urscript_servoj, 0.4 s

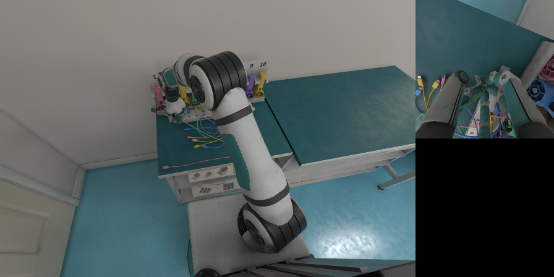R joints -22 43 85 0 53 57, 631 231 55, 0 0 -100, 82 -57 0, 11, tips 0 -14 143, 14 -5 144, 7 9 142, -8 12 144, -12 -5 143. Torso joints 622. Base. Head -10 56. Camera 14 176 756, 55 -10 -83, -17 -99 0
servoj([-0.3842, 0.7443, 1.4765, -0.0039, 0.9192, 0.9913])
rq_move(238)
set_thumb([0.000, -0.014, 0.143])
set_index([0.014, -0.005, 0.144])
set_middle([0.007, 0.009, 0.142])
set_ring([-0.008, 0.012, 0.144])
set_little([-0.012, -0.005, 0.143])
set_torso([0.622])
set_base([0.000, 0.000, 0.0000])
set_head([-0.1719, 0.9731])

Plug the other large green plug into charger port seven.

servoj([-0.3766, 0.7763, 1.4206, -0.0042, 0.9415, 0.9830])
rq_move(255)
set_thumb([0.000, -0.013, 0.143])
set_index([0.008, -0.002, 0.141])
set_middle([0.005, 0.007, 0.141])
set_ring([-0.004, 0.006, 0.141])
set_little([-0.010, -0.003, 0.142])
set_base([0.000, 0.000, -0.0003])
